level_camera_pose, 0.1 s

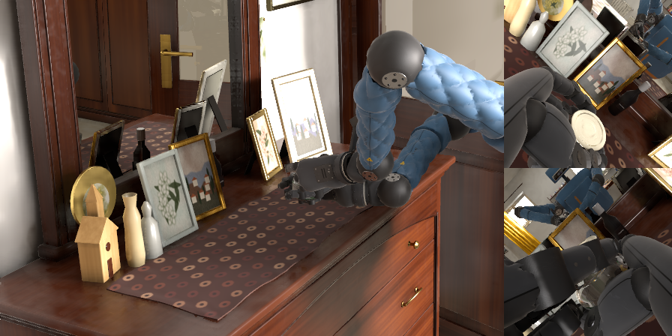R 49 588 1700, -92 11 -37, -38 -5 93, 14, tips 20 32 119, 26 73 123, 6 53 119, -14 42 57. L 89 541 1717, -8 30 95, 98 -17 14, 24, tips 9 -21 122, 26 -75 124, 6 -48 64, -14 -43 56. Camera 688, -2 30 95, 100 5 0
R512647675408511463462495593014t500500500i500500500m500500500r500500500 L522635679492530595598483514024t500500500i500500500m500500500r500500500

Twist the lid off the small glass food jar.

R512647673407513465464493593000t504541479i499488499m500485493 L524635682493528596598484512009t514449475i495552471m500502500
